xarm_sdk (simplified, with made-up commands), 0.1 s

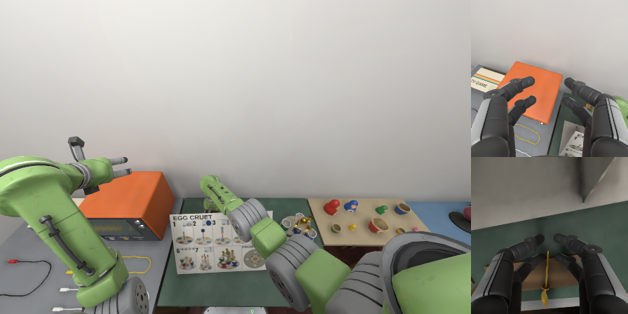R 529 39 835, -16 1 -99, 27 96 -3, 14, tips 18 -15 146, 18 15 147, -18 16 146, -18 -15 146. L 507 320 1302, 76 12 -64, 15 -99 0, 46, tips 18 31 146, 18 -32 146, -18 -31 147, -18 31 146. Base. Camera 116 -11 1672, 71 -11 -69, -16 -99 0
right.set_servo_cartesian([529.2, 38.7, 834.6, -178.2, -9.2, 164.1])
right.set_gripper_position(92)
right.move_thumb(18.4, -14.7, 146.5)
right.move_index(18.4, 14.9, 146.6)
right.move_middle(-18.4, 16.4, 146.2)
right.move_ring(-18.4, -15.4, 146.4)
left.set_servo_cartesian([506.9, 319.8, 1302.1, -180.0, -49.9, 8.7])
left.set_gripper_position(313)
left.move_thumb(18.0, 30.8, 146.4)
left.move_index(18.4, -31.5, 146.3)
left.move_middle(-18.4, -30.6, 146.8)
left.move_ring(-18.4, 30.9, 146.4)
base.move(0.0, 0.0, 0.0)

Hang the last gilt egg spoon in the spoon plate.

right.set_servo_cartesian([530.6, 38.8, 824.5, -178.5, -9.1, 164.3])
right.set_gripper_position(0)
right.move_thumb(18.4, -6.7, 143.5)
right.move_index(18.4, 1.9, 141.6)
right.move_middle(-18.4, 4.4, 142.2)
right.move_ring(-18.4, -3.4, 141.4)
left.set_servo_cartesian([506.5, 319.5, 1302.3, -179.8, -49.9, 8.6])
left.set_gripper_position(311)
left.move_index(18.4, -31.6, 146.3)
left.move_middle(-18.4, -30.7, 146.7)
left.move_ring(-18.4, 31.1, 146.4)
base.move(-0.1, 0.1, 0.0)
